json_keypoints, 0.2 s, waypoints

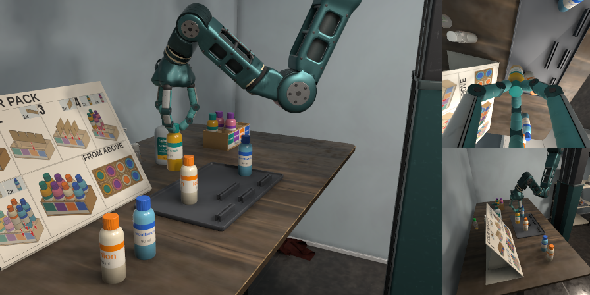R 448 136 176, 0 1 -100, -92 40 0, 19, tips 0 -19 152, 15 9 152, -15 9 152. Base. Camera 3 1009 398, 34 -90 -27, -94 -35 1
{"arm": {"points": [447.6, 135.0, 296.0, 465.8, 128.6, 175.9, 429.9, 144.2, 176.0], "thumb": [0.0, -19.0, 152.0], "index": [15.1, 8.7, 151.8], "middle": [-14.8, 8.5, 152.2]}, "base": [0.0, 0.0, 0.000]}

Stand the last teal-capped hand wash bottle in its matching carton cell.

{"arm": {"points": [452.6, 81.4, 304.9, 463.3, 75.5, 184.9, 442.0, 87.3, 184.9], "thumb": [0.0, -9.1, 147.9], "index": [3.4, 1.9, 145.7], "middle": [-1.9, 0.6, 145.2]}, "base": [-0.1, 0.0, 0.000]}
